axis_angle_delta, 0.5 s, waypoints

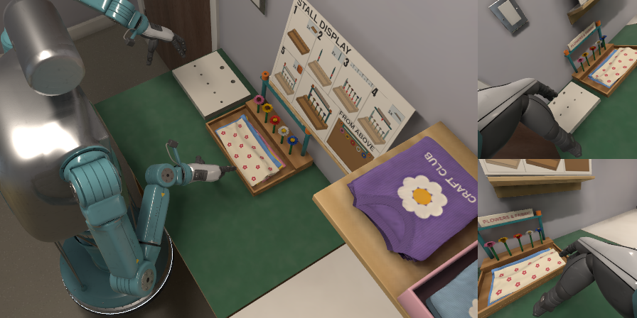R 411 -169 122, 56 46 -69, 64 -77 0, 72, tips 15 -13 123, 15 106 123, 7 44 74. L 448 208 229, -3 -13 -99, -98 22 0, 96, tips 15 12 123, 22 -104 125, 4 -107 125. Base. Camera 61 -820 1399, 28 42 -86, 85 -53 2

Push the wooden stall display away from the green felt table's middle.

right position: -0.4 -3.4 3.2; rotation: 0.58 -0.64 0.50 3.2; gripper: 7.3; thumb: 0.0 0.0 0.1; index: 0.0 0.0 0.0; middle: 0.0 0.0 0.0
left position: 0.0 0.0 0.0; thumb: 0.0 0.0 0.0; index: 0.0 -0.1 0.0; middle: 0.0 0.0 0.0
base: 0.0 0.0 0.0
